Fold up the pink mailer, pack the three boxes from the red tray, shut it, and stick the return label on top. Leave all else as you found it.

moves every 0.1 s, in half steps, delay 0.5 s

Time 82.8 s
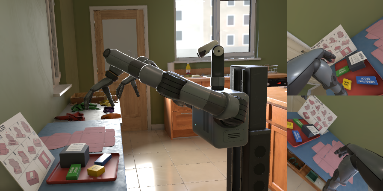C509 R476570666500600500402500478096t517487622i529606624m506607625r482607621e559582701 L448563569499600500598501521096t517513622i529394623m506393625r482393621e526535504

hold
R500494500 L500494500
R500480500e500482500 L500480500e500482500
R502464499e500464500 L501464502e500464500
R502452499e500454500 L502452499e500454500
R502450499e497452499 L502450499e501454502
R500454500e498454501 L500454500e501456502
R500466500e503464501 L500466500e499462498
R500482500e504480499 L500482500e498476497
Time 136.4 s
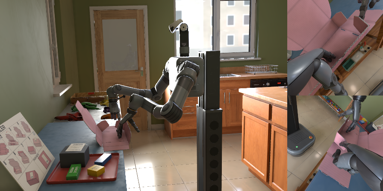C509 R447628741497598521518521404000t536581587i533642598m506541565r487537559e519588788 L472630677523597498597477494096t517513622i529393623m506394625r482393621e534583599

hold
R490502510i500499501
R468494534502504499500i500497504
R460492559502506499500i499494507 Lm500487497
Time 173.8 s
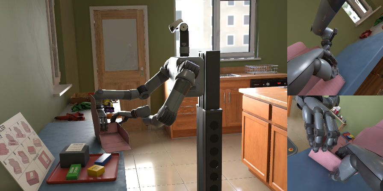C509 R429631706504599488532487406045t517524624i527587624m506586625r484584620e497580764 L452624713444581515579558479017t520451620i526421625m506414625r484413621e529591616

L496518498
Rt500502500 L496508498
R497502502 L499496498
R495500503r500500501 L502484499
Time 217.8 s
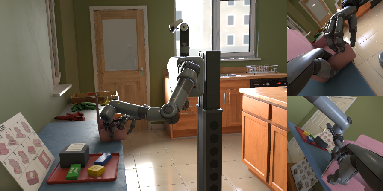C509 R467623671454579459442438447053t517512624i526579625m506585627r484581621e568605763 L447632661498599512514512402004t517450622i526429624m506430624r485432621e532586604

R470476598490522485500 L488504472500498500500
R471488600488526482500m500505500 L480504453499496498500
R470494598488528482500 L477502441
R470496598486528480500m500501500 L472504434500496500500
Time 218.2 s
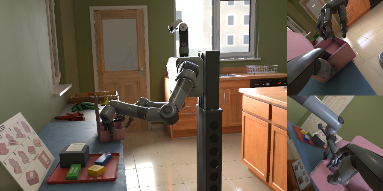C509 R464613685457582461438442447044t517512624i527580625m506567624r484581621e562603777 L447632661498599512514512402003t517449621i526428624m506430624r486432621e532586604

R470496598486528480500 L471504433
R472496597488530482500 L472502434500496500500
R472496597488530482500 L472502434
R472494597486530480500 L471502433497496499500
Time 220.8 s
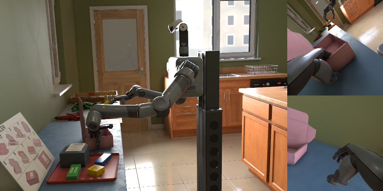C509 R447607743468585459406466503052t517512624i527581625m506581625r484581621e567597789 L432632626498599512519512403045t517476623i527413625m506415625r484418621e521576602

Lm500500499r500501500
Lm500502500r500504500
Li500499500m500503500r500504500
Li500501500m500504500
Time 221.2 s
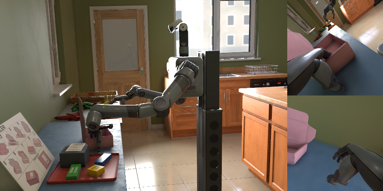C509 R447607743468585459406466503052t517512624i527581625m506581625r484581621e567597789 L432632626498599512519512403092t517504624i529397624m506395625r482397622e521576602

Li500502501m500504500
L500496500i500503501
L500462500
L500422500i500502500
L500400500
L502400496500498500500
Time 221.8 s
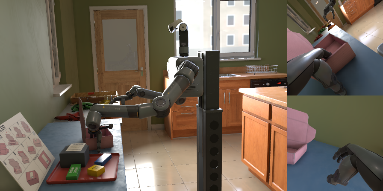C509 R447607743468585459406466503052t517512624i527581625m506581625r484581621e567597789 L432632626498599512519512403095t517508623i529396624m506397624r483399621e521576602

R500500500500502500500 L509418474499490498500
L519440450498480497500
R502500499500500500500 L525464427495472496500
L528482413495468496500
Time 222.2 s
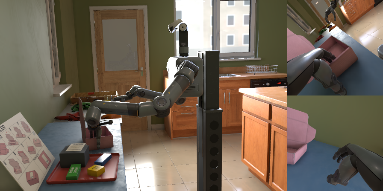C509 R447607743468585459406466503052t517512624i527581625m506581625r484581621e567597789 L432621626497599512519512403092t517508623i529399625m506399625r483399621e522573599

L526490410495466496500e551484461
R498500501 L522492412495466496500e547484466
L517492411493466497500
L512492412493466497500
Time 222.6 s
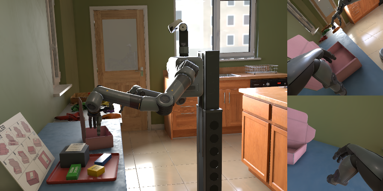C509 R447607743468585459406466503052t517512624i527581625m506581625r484581621e568597788 L435604616497600509532509406092t517508623i529399625m506399625r483399621e529570591

L511492413492464496500
L511492417494466495500
L507496447496478498500
L502498482
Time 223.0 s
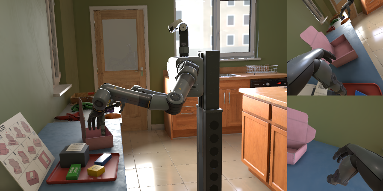C509 R447607743467585459406466503052t517512624i527581625m506581625r484581621e567598788 L440603599498600505553505415092t517508623i529399625m506399625r483399621e539567584

hold
hold
hold
L500500500
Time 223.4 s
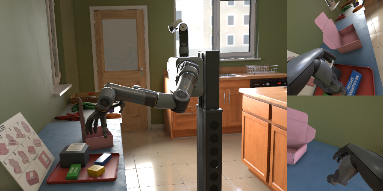C509 R447607743467585459406466503052t517512624i527581625m506581625r484581621e567598788 L442601581500600501572500431092t517508623i529399625m506399625r483399621e543564581

B503500504
B515500515
B531501532
R492504496 L492506496 B543502547
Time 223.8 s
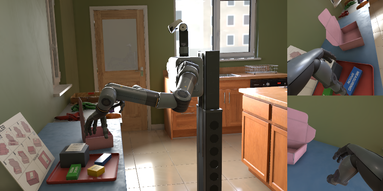C509 R447607743468585459406466503052t517512624i527581625m506581625r484581621e567598788 L442601580500600500573500432092t517508623i529399625m506399625r483399621e544564581

R488506493 L493510493 B549503554
R495502493 B548502550
L503498498 B538501538
B523501522
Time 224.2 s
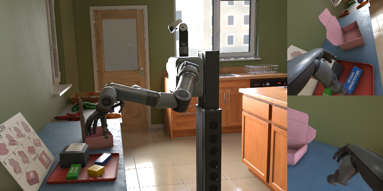C509 R443606739468585458406465501052t517512624i527581625m506581625r484581621e557598787 L442600576499600500575500434092t517508623i529399625m506399625r483399621e542564579

R507496507 L506492508
R507496507
R506496505 L503496505
hold
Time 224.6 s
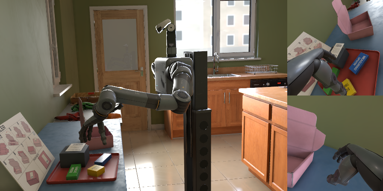C509 R417607713476585454407466486052t517512624i527581625m506581625r484581621e526598780 L442602553500600500584500446092t517508623i529399625m506399625r483399621e542564571

hold
hold
hold
hold
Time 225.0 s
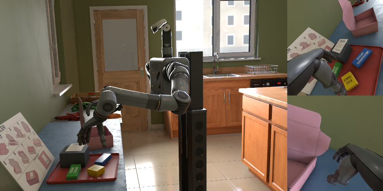C509 R414606710476585453407466484052t517512624i527581625m506581625r484581621e523598779 L443601550500600500585500448092t517508623i529399625m506399625r483399621e541564571

L506532498500498500500
L507566495
L507578495500498500500
L502568496
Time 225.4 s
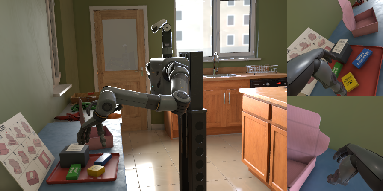C509 R414607710476585453407466484052t517512624i527581625m506581625r484581621e523598779 L442601550500600500585500448092t517508623i529399625m506399625r483399621e541564571

L502564499
L500558500
L501538502
hold
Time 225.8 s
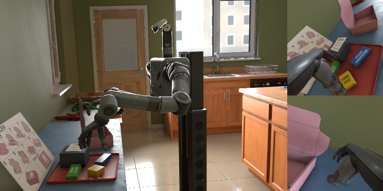C509 R414607710476585453407466484052t517512624i527581625m506581625r484581621e523598779 L443610549500600500586500449092t517508623i529399625m506399625r483399621e542568573

hold
hold
L498498501
hold
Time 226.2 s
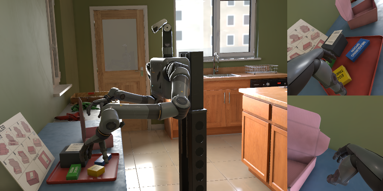C509 R414607710476585453407466484052t517512624i527581625m506581625r484581621e523598779 L443623549500600500586500449092t517508623i529399625m506399625r483399621e541572575

L498508501t500494500i499506500m500506500r500504500
L500524500500498500500t500489500i499512500m500511500r501510500
L500534500t500489500i499512500m500512500r501511500
L502536499t500490500i499512500m500512500r501510499
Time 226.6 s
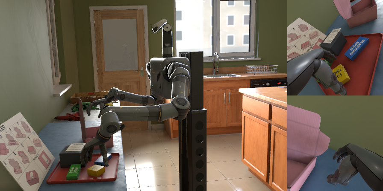C509 R414606710476585453407466484052t517512624i527581625m506581625r484581621e523598779 L443624549500600500586500449092t517508623i529399625m506399625r483399621e541572575

L500528500t500489500i499512500m500512500r501511500
L502514499500498500500t500488500i499512500m500512500r501511500
L502502499t500490500i500505500m500505500r501511500
Lt500499500i500501500m500500499r500506500
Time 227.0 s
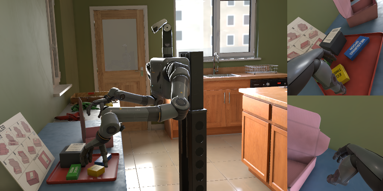C509 R414607710476585453407466484052t517512624i527581625m506581625r484581621e523598779 L443628549500600500587500450072t517498624i527410625m506409625r483408621e540573576

Lt501491499i500504499m500501499r500501500
Lt501484498i499508499m500503499r500502499
Lt501481498i499509499m500505500
Lt501481498i499512499m500507500
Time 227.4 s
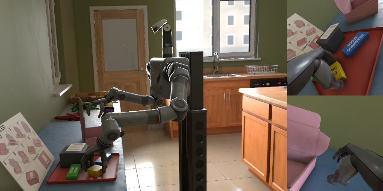C509 R414607710476585453407466484052t517512624i527581625m506581625r484581621e523598779 L443632549500600500587500451053t517490624i526421625m506420625r484419621e540574577

Lm500507499r500502500
hold
L501492502t500480497
L501454504
L499418513500498500500
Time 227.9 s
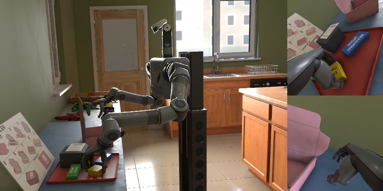C509 R414607710476585453407466484052t517512624i527581625m506581625r484581621e523598779 L443632549500600500587500451051t517489624i526421625m506421625r484420621e540575577

L498422547500494500500
L498446582500490500500
L494470601501486497500
L493482607501484497500
L492490609502484499500t502481498
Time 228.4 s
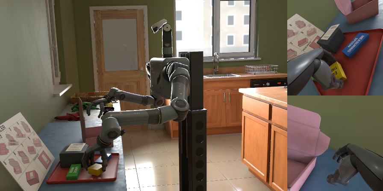C509 R414607710477585453407466484052t517512624i527581625m506581625r484581621e523598779 L443625549500600500587500451051t516489624i526422625m506421624r484420621e542572575

L494488608502482499500
L494488608502480499500
L494488608502482499500
L490488609500482500500
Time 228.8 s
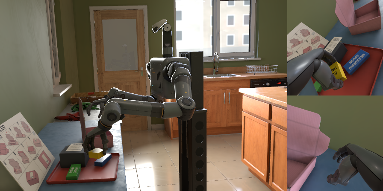C509 R414606710476585453407466484052t517512624i527581625m506581625r484581621e523598779 L442615567501600500591499459051t516489624i526422625m506421624r484420621e550574576

L487488608500480500500
L484490608502480499500
L481490607502480499500
L478490607500480500500
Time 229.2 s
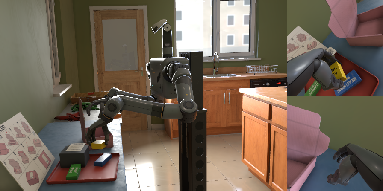C509 R414607710476585453407466484052t517512624i527581625m506581625r484581621e523598779 L441612590502600500596498472051t517489624i526422625m506421624r484420621e551579579

L476492606498480501500
L473492606500480500500
L472492604500478500500
L472492604498478501500
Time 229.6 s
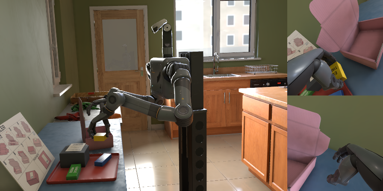C509 R414607710476585453407466484052t517512624i527581625m506581625r484581621e523598779 L438610614502600501599498486051t517489624i526422625m506421624r484420621e543586586

L470492605499480503500
L467492605499480503500
L466496603498478501500
L467506597498478501500e435490571
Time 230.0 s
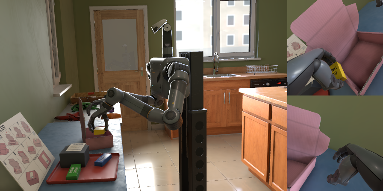C509 R414607710476585453407466484052t517512624i527581625m506581625r484581621e523598779 L433608637502600501600498502051t517489624i526422625m506421624r484420621e529592597

L469520589498480501500e437474546
L479548558498488501500e455470509
L490574524501494502500t503480497e487488492
L498588501e513508494
